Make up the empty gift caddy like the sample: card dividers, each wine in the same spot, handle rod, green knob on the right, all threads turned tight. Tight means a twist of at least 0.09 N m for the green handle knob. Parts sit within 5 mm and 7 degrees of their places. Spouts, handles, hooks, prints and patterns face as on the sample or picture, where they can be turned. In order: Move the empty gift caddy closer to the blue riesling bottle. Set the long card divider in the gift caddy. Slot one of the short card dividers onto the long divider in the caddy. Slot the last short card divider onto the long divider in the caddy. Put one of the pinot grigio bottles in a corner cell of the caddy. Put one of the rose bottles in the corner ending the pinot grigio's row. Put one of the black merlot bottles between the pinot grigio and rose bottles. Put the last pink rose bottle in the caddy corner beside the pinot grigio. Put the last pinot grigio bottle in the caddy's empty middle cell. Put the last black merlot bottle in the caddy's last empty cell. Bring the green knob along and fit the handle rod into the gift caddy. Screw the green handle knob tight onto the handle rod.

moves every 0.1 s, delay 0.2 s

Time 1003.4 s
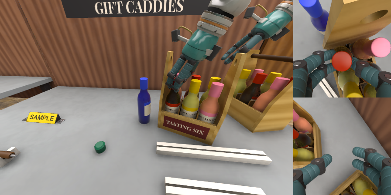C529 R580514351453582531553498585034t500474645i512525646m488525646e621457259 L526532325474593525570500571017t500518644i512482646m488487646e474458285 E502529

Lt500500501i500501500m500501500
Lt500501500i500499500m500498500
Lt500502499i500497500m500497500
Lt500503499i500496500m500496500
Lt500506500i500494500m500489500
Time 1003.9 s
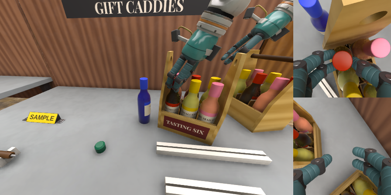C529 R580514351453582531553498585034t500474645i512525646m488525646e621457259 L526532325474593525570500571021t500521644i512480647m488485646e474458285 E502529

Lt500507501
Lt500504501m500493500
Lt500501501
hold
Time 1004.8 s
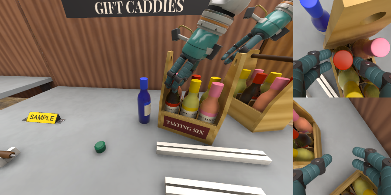C529 R580514351453582531553498585034t500474645i512525646m488525646e621457259 L526530325474593525570501571036t500527645i512474647m488474646e474456284 E502529

L503471498
L502477499
L501485500
L501492500
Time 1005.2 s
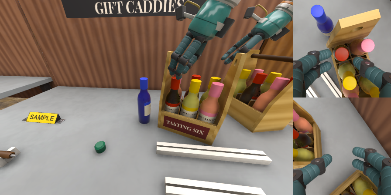C529 R580514351453582531553498585034t500474645i512525646m488525646e621457259 L527517324474593525570500571036t500527645i512474647m488474646e474450283 E502529

hold
hold
L500500500
hold
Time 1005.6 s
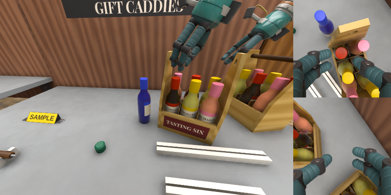C529 R580514351453582531553498585034t500474645i512525646m488525646e621457259 L528514324474593525570501571036t500527645i512474647m488474646e474449283 E502529

Rt500495500i500505500m500505500 L500497499t500504500i500496500m500496500
L500491498
L498482496
L496472493501501501500
L490468495502503502500
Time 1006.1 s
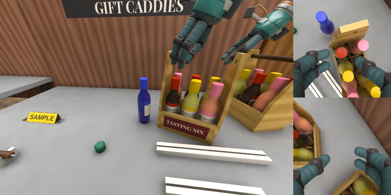C529 R580514351453582531553498585042t500470645i512530646m488529646e621457259 L527510323474593525570500571043t500531645i512471647m488471646e473446282 E502529

L481471499502505502500
L469479506506507502500
L458488513512509501500
R498500500 L451494517514511501500
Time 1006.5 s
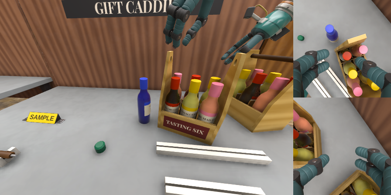C529 R580514351453582531553498585043t500469645i512530646m488530646e621457259 L519498323474591533575498566044t500531645i512470647m488470646e463437282 E502529

R496499500499501499500 L449495518513512503500
R492499500e495493503 L450494518512512505500
R487499500498501498500e493492505 L450493519509512507500
R482498501498502497500 L450492519506512509500
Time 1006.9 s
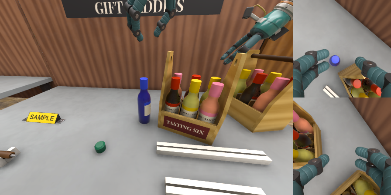C529 R579514351454583531554498584043t500469645i512530646m488530646e620456260 L497495332478581555586490550044t500531645i512470647m488470646e440431282 E502529

R476501501497502496500 L449494520503512510500
R474498502497502496500 L449491520504512508500e456496486
R473498501497502496500 L449492520506512506500e452498482
R472499500497502496500 L449495519508512504500e449505479
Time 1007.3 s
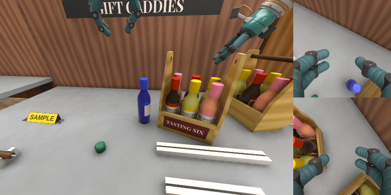C529 R569513351459587529556499583043t500469645i512530646m488530646e615453264 L475492341480574564595498532044t500531645i512470647m488470646e419429277 E502529

R472497501497503496500 L448496519509512503500e448509475
R472498501496503496500 L448498520510513502500e449512472
R473501500496502496500 L448502520510513501500e452517471
R474499501497502496500 L448502521510513500500e456518469
